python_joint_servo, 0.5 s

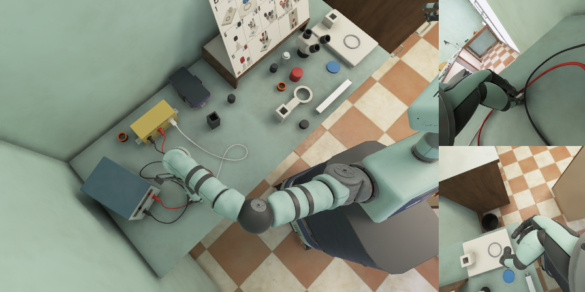R joints 140 93 -82 115 -120 121 -36, 529 -276 262, 72 35 -60, -27 -66 -70, 12, tips 14 22 91, 14 56 91, 5 37 62. L joints 73 114 -82 76 -123 135 -53, 297 666 16, -6 14 -99, 95 31 -1, 1, tips 11 -33 104, 17 -46 105, 3 -47 105. Torso joints 90. Base. Camera 208 615 940, 24 -12 -96, -40 -91 1
right.servo_j([2.450, 1.624, -1.429, 2.015, -2.100, 2.115, -0.627])
right.gripper.move(0.012)
right.move_thumb(0.014, 0.022, 0.091)
right.move_index(0.014, 0.056, 0.091)
right.move_middle(0.005, 0.037, 0.062)
left.servo_j([1.274, 1.995, -1.433, 1.326, -2.146, 2.352, -0.923])
left.gripper.move(0.001)
left.move_thumb(0.011, -0.033, 0.104)
left.move_index(0.017, -0.046, 0.105)
left.move_middle(0.003, -0.047, 0.105)
torso.move(0.090)
base.move(0.000, 0.000, 0.000)

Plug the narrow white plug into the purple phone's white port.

left.servo_j([1.272, 2.026, -1.349, 1.332, -2.201, 2.549, -1.108])
left.gripper.move(0.000)
left.move_thumb(0.016, -0.060, 0.091)
left.move_index(0.016, -0.028, 0.097)
left.move_middle(0.004, -0.038, 0.101)
